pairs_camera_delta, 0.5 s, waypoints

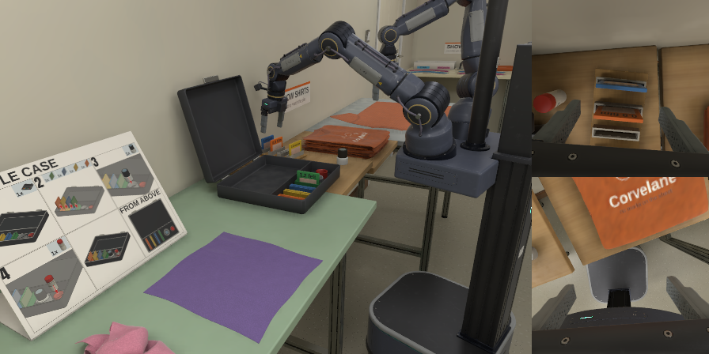R 467 -324 1553, 4 93 37, 72 -28 63, 110. L 24 -203 1592, -11 87 47, 63 -31 71, 95. Base. Camera 514, -4 -93 -37

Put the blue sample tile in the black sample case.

R: position x=+0 y=+0 z=+0 | L: position x=-17 y=-4 z=+17 rotation rx=+0.6 ry=+0.2 rz=+0.9 | base forward=+0 left=+0 turn_left=+0.0
